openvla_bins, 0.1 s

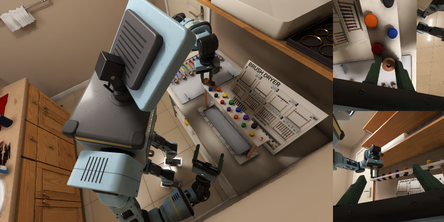R 191 181 700, 14 -96 -24, 82 25 -51, 99. L 209 -165 824, 19 53 83, -98 17 12, 30. Base. Camera 906, -20 -53 -82

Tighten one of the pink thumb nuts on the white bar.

128 128 128 128 128 128 231 128 128 128 128 128 128 69 128 128 128
